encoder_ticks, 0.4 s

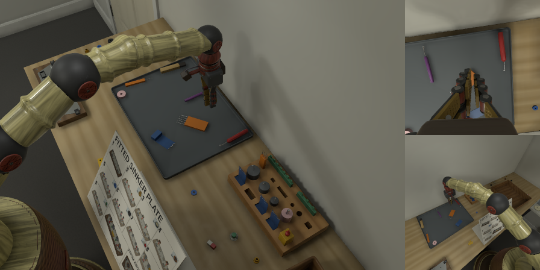R joints -28 54 5 52 -1 66 17, 753 373 129, 4 0 -100, 20 -98 1, 5. Torso joints 187. Base. Camera 532 -506 1196, 12 57 -81, 98 -22 -1
1733,2667,2105,2642,2034,2796,2237,5,187,0,0,2048

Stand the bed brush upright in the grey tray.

1656,2789,2063,2508,2044,2870,2325,7,187,0,0,2048
